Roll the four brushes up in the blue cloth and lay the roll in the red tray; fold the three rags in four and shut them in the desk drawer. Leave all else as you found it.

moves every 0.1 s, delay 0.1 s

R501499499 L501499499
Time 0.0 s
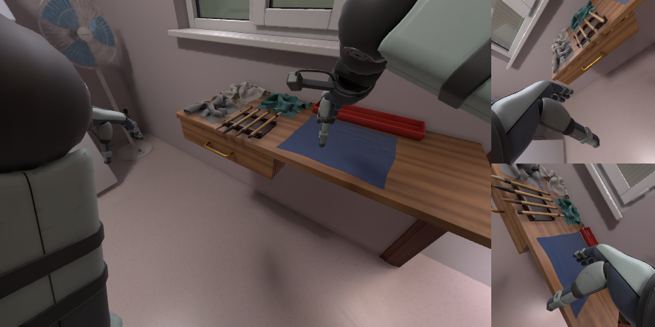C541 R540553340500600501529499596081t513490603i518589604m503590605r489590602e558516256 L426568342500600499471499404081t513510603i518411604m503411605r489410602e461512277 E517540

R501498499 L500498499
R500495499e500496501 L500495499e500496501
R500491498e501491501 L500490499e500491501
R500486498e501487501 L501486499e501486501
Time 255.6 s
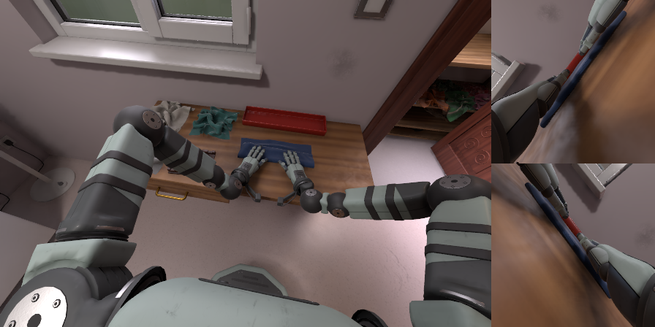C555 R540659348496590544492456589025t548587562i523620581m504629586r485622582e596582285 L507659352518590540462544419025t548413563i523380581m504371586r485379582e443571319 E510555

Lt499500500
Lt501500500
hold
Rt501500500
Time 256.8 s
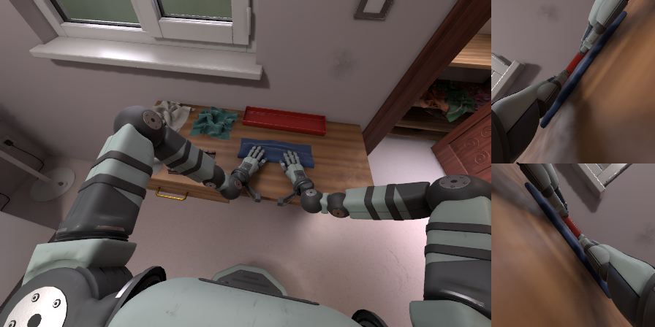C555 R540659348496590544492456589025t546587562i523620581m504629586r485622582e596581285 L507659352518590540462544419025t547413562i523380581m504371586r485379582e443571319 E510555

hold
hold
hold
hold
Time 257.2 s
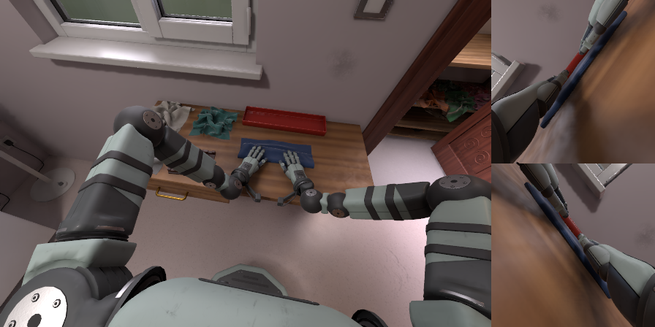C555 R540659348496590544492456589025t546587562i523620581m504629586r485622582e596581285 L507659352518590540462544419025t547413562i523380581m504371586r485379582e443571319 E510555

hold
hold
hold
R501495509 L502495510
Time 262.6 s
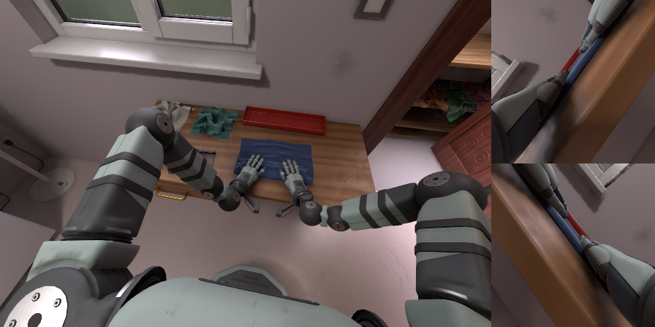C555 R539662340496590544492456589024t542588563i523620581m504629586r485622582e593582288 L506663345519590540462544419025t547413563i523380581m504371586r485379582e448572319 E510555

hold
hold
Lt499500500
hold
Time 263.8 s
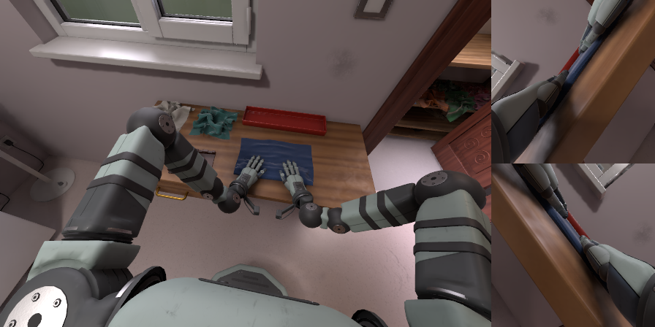C555 R539662338496590544492456589023t541588562i523620581m504629586r485622582e592582288 L506663343519590540462544419025t546413563i523380581m504371586r485379582e450572319 E510555

R499500490 L498500490
R499500490 L498500490
R498500490 L498500490
R498500490 L498500491
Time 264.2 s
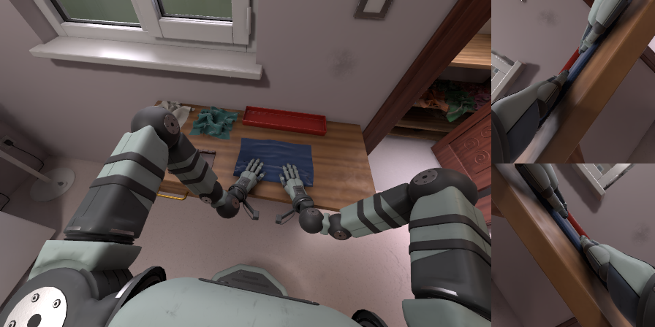C555 R538662334496590544492456589024t541588562i523621581m504629586r485622582e590582290 L505663339519590540462544419025t547413563i523380581m504371586r485379582e452571319 E510555

R498500490 L498500491
R498500490t502500500 L498500490t499500500i499500501
R498500489t503500500 L498500490
R498500489t503500500i500498502 L498500491t500500499
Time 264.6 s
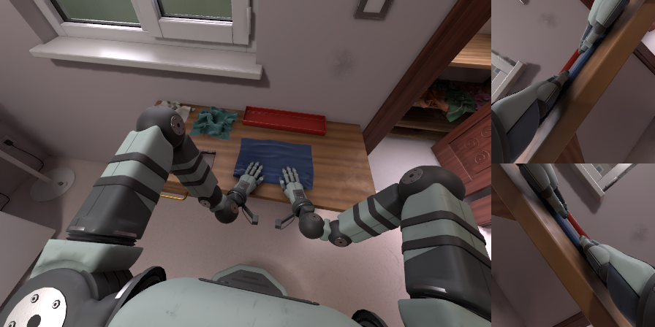C555 R537662331496590544492456589024t542588563i523622580m504629586r485622582e586583292 L505663335519590540462544419025t547413563i523379581m504371586r485379582e455570319 E510555

R498500490t504499500 L498500491i500500499
R499500492 L498500492
R499500494499500499500
R499500497t502499500i499499502
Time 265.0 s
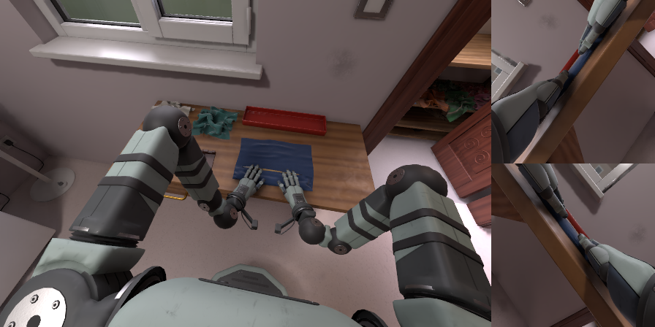C555 R537663327496590544492456589024t546588562i523621581m504629586r485622581e582586294 L504663332519590540462544419025t546413562i522379582m504371586r485378582e459570318 E510555

Rt502499500
R500500498500500500500t501499500 Li501499498
Li501499497
Ri500498502 Li501499497
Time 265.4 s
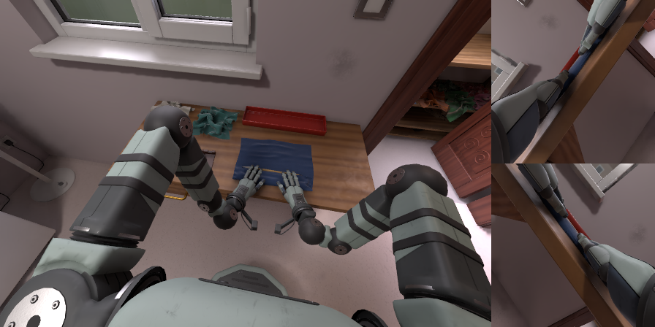C555 R537662327496590544492456589025t547587562i522621581m504629585r485622581e582585294 L504663331518590540462544419025t547413562i522379582m504371586r485378582e459570318 E510555

Rt500500501 Li501499497
Li501499496
Rt499501500 Li500498495
Li500499497
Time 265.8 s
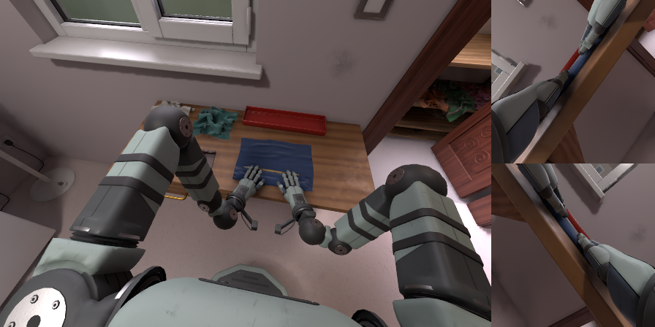C555 R537662327496590544492456589025t548587563i523621581m504629585r485622581e582585294 L504663331518590540462544419025t547413562i523379581m504371586r485378582e459570318 E510555

Li499501502
Li500500501r499500501
Rt501499500 Li500501503
Li500501502
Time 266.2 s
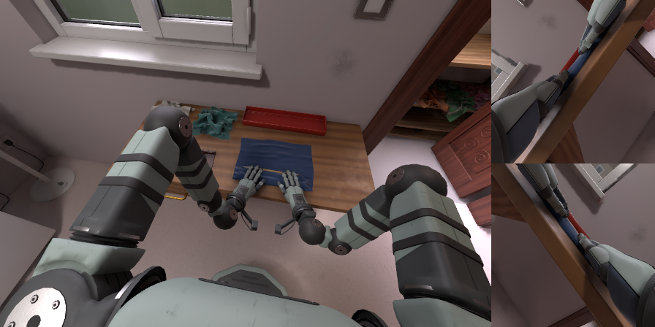C555 R537662327496590544492456589025t547588562i523621581m504629585r485622581e582585294 L504663331518590540462544419026t547413562i523379579m504371586r485378581e459570318 E510555

Rt500500501i499498502
Lr501500499
Ri499498501
hold
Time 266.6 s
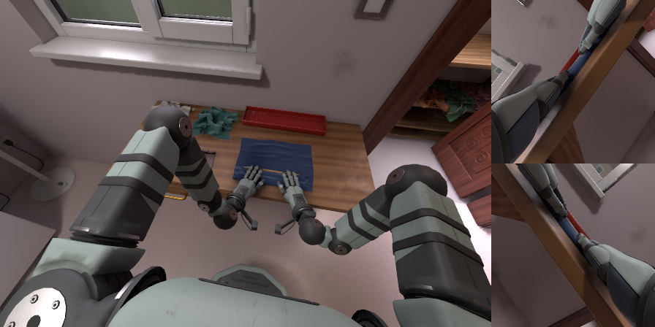C555 R537662327496590544492456589025t547587562i522620582m504629585r485622581e582585294 L504663331518590540462544419025t547413562i523379581m504371586r485378582e459570318 E510555

Lr500500501
Ri500498502
R499499498 L499498499
R499493498i500499501 L500492500r500500499
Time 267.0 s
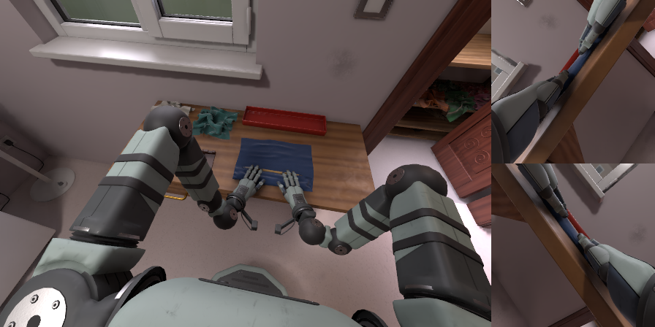C555 R537662327496590544492456589024t547587562i522619582m504629585r485622581e582585294 L504663331518590540462544419025t547413562i523379581m504371586r485377581e459570318 E510555

R500488499499501500500i500499501 L500488500499499500500
R501486502498502500500 L499487502497498501500
R501487504496502500500i500501500 L499489504495497501500r500499499
R501488506495502501500 L499489509495497501500r500498498
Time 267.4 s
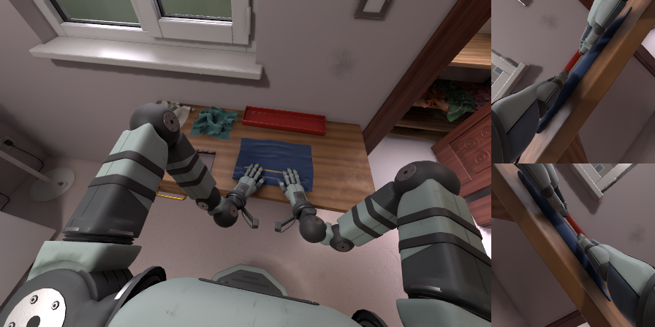C555 R537659328497591542493457590024t547587563i522618583m504629586r485622581e585580292 L504659332517591538462542417025t547413562i523379581m504371586r485379583e448570319 E510555

R505489510495502500500i500501499 L498490513496498502500r500499498e443533490
R510492513495502499500i500501499 L497491517496498502500r500498498e457531487
R512493514495502499500 L498491518496497501500r500500499e472528487
R510494515495502500500e512514485 L497492518496497501500e484522490
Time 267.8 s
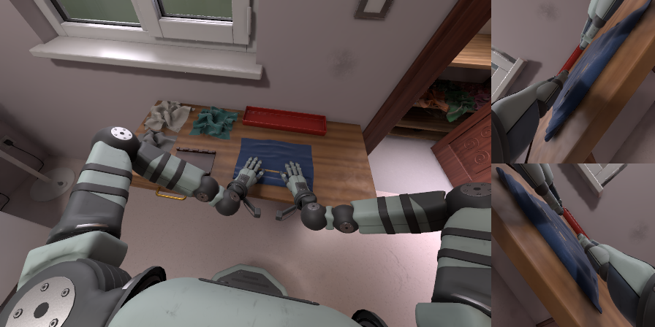C555 R539654332498593536497464593024t547587563i522620582m504629586r485622581e603582279 L503655337514594533464535414025t547413562i523379581m504371586r485378582e424584315 E510555

R510493519495503499500e504512493 L497491521496497502500r500501501e495515496
R513491527493504499500 L497489529494496503500e504511499
R516488534491505500500 L498487536491495503500
R516488538489506500500 L498488540489494503500
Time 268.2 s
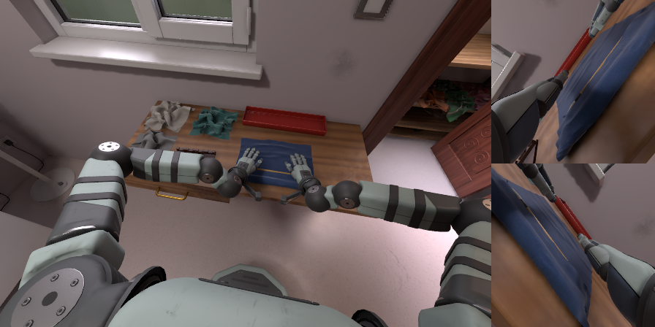C555 R544651341500596528501472596025t547587563i522620582m504629586r485622581e606586276 L502652347509596526468528409025t547413562i523379581m504371586r485378582e421591313 E510555

R515488539488506500500 L500488541489494503500
R514489540488506500500 L501488541489494504500
R513490541488505500500e472493523 L501489541490494504500
R512492542489505501500 L503491541490494503500
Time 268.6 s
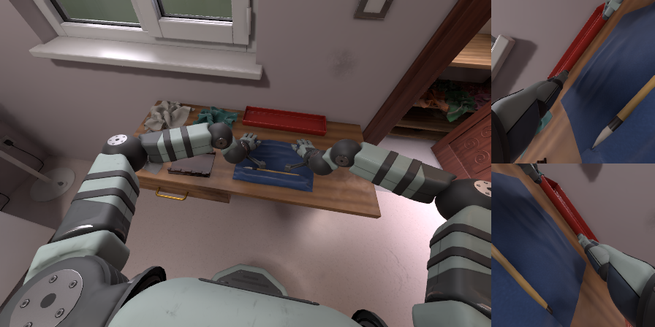C555 R551647357501599511510489599025t547587563i522620582m504629586r485622581e598581284 L501648364503599510476511404025t547413562i523379581m504371586r485379582e430587316 E510555

R511494540489505501500 L503492540490494502500
R507495526493504500500 L502494526493496502500
R503497509
hold
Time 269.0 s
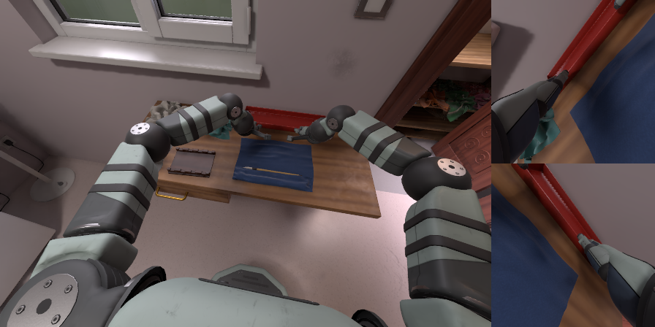C556 R555644372499600496517505598025t547587563i522620582m504629586r485622581e584578292 L503645379499600496483496402025t547413562i523379581m504371586r485379582e444581318 E510555

L499498498
hold
hold
L499500500
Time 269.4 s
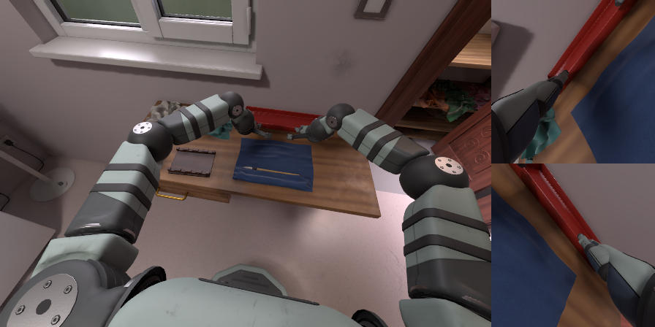C555 R555644373500600496518504598025t547587563i522620582m504629586r485622581e584578293 L502644379499600496483496402025t547413562i523379581m504371586r485379582e445581319 E510555

R500500499 L499500500
hold
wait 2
Lt502501501i500501501
Lt515514509i498507508m500505505r500501501
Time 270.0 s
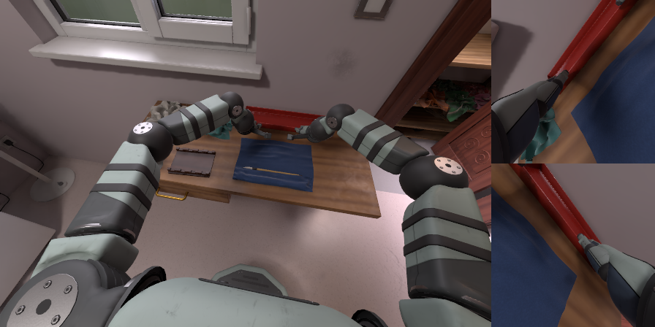C556 R555644373500600496518504598025t547587563i522620582m504629586r485622581e584578293 L502645380499600496483496402025t547413562i523379581m504371586r485379582e445581319 E510555

Lt518537524i497514513m500513511r501508508
Lt502561536i496526519m500527516r503519515
Lt467575534i497520513m500529514r503524516
Lt454559520i498516509m500524508r503517510
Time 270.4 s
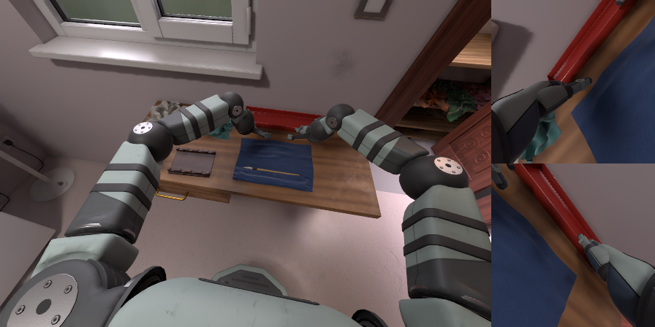C556 R556644373500600496518504598025t547587563i522620582m504629586r485622581e584578293 L502645380499600496483496402050t561459593i519399599m504392600r487392594e445581319 E510555

Lt460538505r502514506
Lt479519497
Lt491509497i500502501
Rt502499500i500499501 Lt496504499
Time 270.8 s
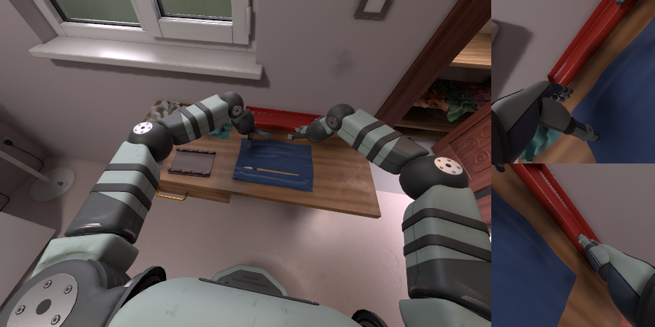C556 R556644373500600496518504598025t547587563i522620582m504629586r485622581e584578293 L502645380499600496483496402081t515508604i518410604m504410606r490409602e445581319 E510555

Rt515486508i499493508m500495505r501498502
Rt519463523i498485514m499487511r502492508
Rt502439536i496478517m499473516r503486512
Rt467425535i497479514m500472514r503475516
